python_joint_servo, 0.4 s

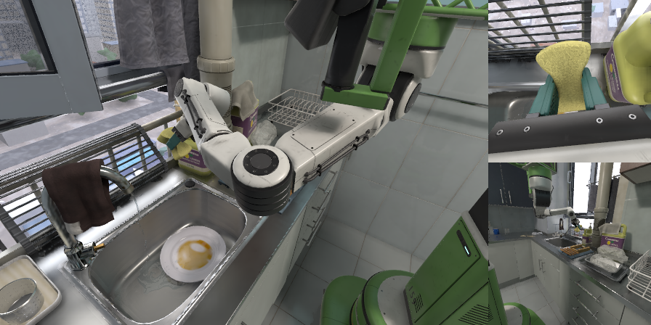R joints -63 75 86 112 -50 -69 136, 879 29 370, 65 -8 -76, -12 -99 0, 36. Torso joints 467. Base. Camera 463 623 780, 24 -79 -57, -94 -32 6
arm.servo_j([-1.100, 1.307, 1.499, 1.954, -0.879, -1.198, 2.378])
arm.gripper.move(0.036)
torso.move(0.467)
base.move(0.000, 0.000, 0.000)

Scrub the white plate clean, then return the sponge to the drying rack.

arm.servo_j([-1.232, 1.216, 1.590, 2.065, -0.665, -1.295, 2.175])
arm.gripper.move(0.034)
